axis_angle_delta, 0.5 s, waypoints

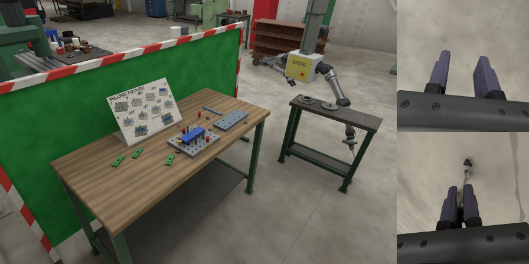R 4 -737 188, -20 -50 -84, 3 86 -51, 7. L 300 224 488, 0 -76 -65, -100 0 0, 36. Base. Camera -2423 -1284 1739, 50 65 -57, 79 -62 -1

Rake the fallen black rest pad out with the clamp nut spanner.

right position: -0.4 0.1 -0.4; rotation: -1.00 -0.08 0.03 1.4; gripper: 0.0
left position: 0.0 0.0 0.1; rotation: 0.54 0.49 -0.69 0.1
base: 0.0 0.0 0.0
